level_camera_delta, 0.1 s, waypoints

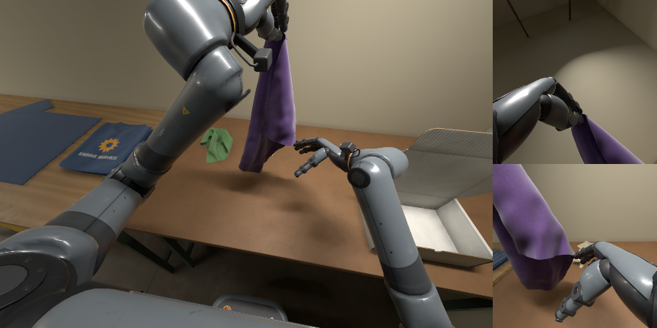R 163 414 385, -74 66 11, 15 -1 99, 96, tips 17 -13 122, 29 106 123, 6 107 125, -18 107 121. L 63 87 428, 45 58 68, -32 82 -48, 0, tips 18 -37 125, 24 -52 125, 6 -51 126, -13 -47 121. Base. Head 9 49. Camera 624, 0 75 66, 100 0 0

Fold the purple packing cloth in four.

R490517505502501512500t500500500 L500500500500500500501t503467485i499518492m500511494r500499500 E503500
